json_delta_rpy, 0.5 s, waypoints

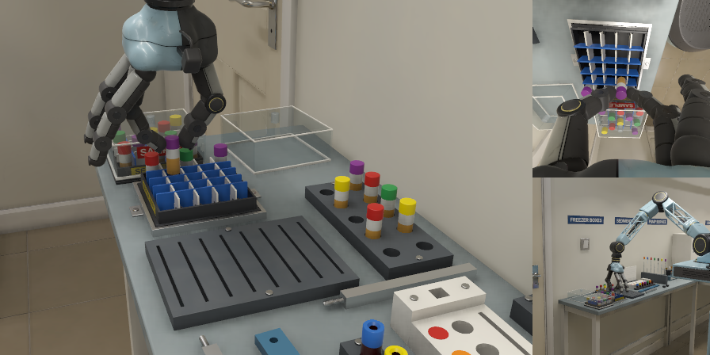R 624 210 94, 0 14 -99, -100 5 1, 15, tips 0 -20 176, 30 101 173, 0 18 178, -30 100 173. Camera 439 -536 370, 36 84 -41, 92 -39 1

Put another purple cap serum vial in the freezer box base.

{"arm": {"position": {"x": 0.3, "y": 0.2, "z": -25.4}, "grip": 0.00, "thumb": {"thumb_x": 0.0, "thumb_y": 4.3, "thumb_z": -1.2}, "index": {"index_x": 0.0, "index_y": -0.4, "index_z": 0.2}, "middle": {"middle_x": 0.0, "middle_y": -7.0, "middle_z": -2.3}, "ring": {"ring_x": 0.0, "ring_y": 0.1, "ring_z": -0.1}}}
